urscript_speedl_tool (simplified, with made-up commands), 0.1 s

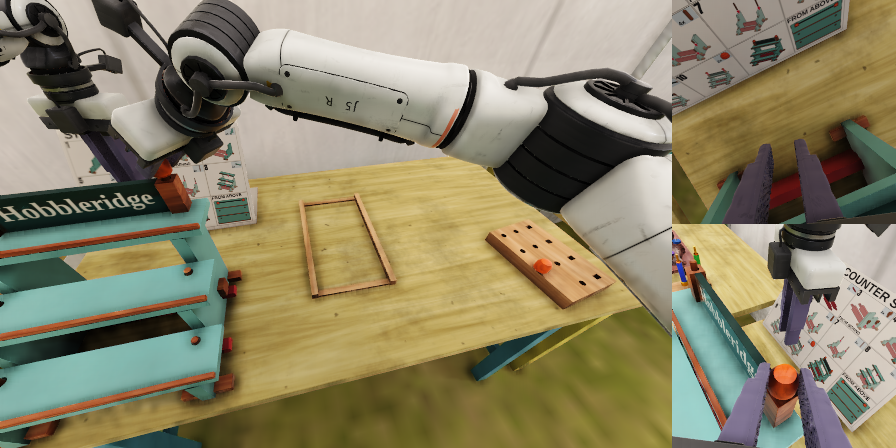R -281 194 344, -71 60 37, 46 0 89, 30. L -416 283 420, -1 100 0, 100 1 -9, 23. Base. Head 3 43. Camera 532, 0 69 73, 100 0 0

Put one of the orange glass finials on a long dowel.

right: speedl(in_tool([-0.023, 0.000, 0.021, 0.00, 0.00, 0.00]), a=5)
right: rq_move(208)
left: speedl(in_tool([0.000, 0.000, 0.000, 0.00, 0.00, 0.00]), a=5)
left: rq_move(208)
set_base([0.000, 0.000, 0.00])
set_head([0.00, 0.00])
